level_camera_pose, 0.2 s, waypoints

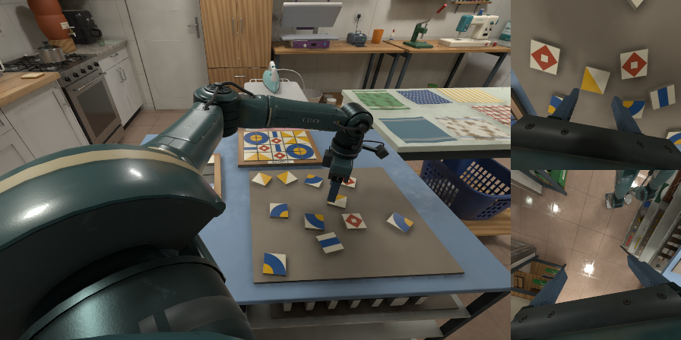R 437 164 -239, 0 100 0, -58 0 82, 110. L 215 439 477, -2 100 0, -35 -1 -94, 60. Base. Head 55 38. Camera 1406, 0 61 79, 100 0 0
R609541190500600500442500582110 L554610369498600500465499406060 B500500500 E500500

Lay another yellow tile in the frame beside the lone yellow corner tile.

L558613369499600500463499407060
